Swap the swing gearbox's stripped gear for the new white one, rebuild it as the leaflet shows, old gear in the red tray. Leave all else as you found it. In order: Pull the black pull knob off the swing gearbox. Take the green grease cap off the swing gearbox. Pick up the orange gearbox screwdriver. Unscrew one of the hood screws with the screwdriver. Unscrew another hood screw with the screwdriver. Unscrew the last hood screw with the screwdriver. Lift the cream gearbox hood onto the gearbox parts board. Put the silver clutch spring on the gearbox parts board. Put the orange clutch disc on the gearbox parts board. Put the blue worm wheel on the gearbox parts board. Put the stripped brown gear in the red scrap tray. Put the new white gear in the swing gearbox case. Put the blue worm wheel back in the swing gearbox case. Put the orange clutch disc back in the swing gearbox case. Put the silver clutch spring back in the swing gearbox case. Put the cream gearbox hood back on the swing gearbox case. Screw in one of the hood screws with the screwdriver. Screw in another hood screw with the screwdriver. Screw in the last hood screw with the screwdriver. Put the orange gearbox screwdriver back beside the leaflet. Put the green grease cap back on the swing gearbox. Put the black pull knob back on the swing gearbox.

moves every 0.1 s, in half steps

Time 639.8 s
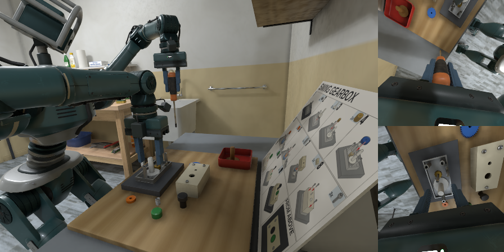C515 R469563373500600500593500462050e427506311 L485521425499600498400499508029e448461492

R508448505500506500500
R523456512500514500500
R540478523500526500500
R552496530500532500500
R554502531500534500500
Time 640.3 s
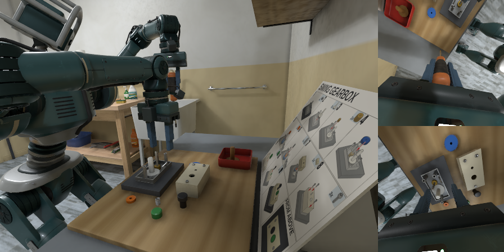C515 R478555378499600500583501444050e432502318 L485521425499600498400499508029e448461492

R554502529500534500500
R554500529500536500500
R554500531500536498500
R554500531500534498500
R552508530500532498500
